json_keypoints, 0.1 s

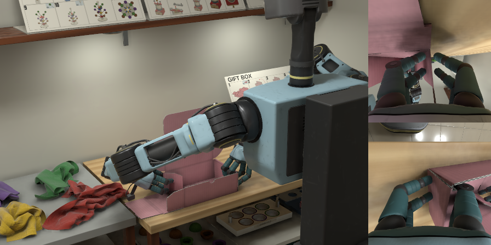R 413 -42 24, 2 37 -93, 2 93 37, 2, tips 18 -1 125, 19 17 130, -19 18 130, -19 0 123. L 520 168 33, 3 -87 -48, 100 -1 8, 14, tips 18 15 128, 19 -15 129, -19 -15 129, -19 18 129. Base. Camera -972 952 827, 82 -47 -32, -51 -86 -3
{"right": {"points": [411.1, -86.5, 135.1, 413.1, -52.8, 19.4, 413.6, -32.1, 27.6], "thumb": [18.5, -1.3, 124.6], "index": [18.6, 17.2, 129.9], "middle": [-18.6, 17.9, 129.9], "ring": [-18.6, 0.3, 123.2]}, "left": {"points": [516.7, 272.9, 91.1, 536.7, 167.7, 34.4, 503.3, 168.2, 31.6], "thumb": [18.3, 14.7, 127.8], "index": [18.6, -15.0, 128.5], "middle": [-18.6, -14.6, 128.8], "ring": [-18.6, 17.6, 128.9]}, "base": [0.0, 0.0, 0.000]}

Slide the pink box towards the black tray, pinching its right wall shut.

{"right": {"points": [410.9, -85.0, 125.8, 411.5, -51.4, 10.2, 411.8, -32.7, 17.4], "thumb": [18.5, 10.5, 117.8], "index": [18.6, -18.4, 108.0], "middle": [-18.6, -18.6, 108.0], "ring": [-18.6, 22.7, 108.8]}, "left": {"points": [521.1, 277.3, 90.2, 554.0, 171.3, 33.6, 487.2, 172.2, 32.4], "thumb": [18.3, 32.1, 130.0], "index": [18.6, -31.1, 130.5], "middle": [-18.6, -40.6, 130.3], "ring": [-18.6, 32.2, 131.0]}, "base": [0.1, 0.0, 0.000]}
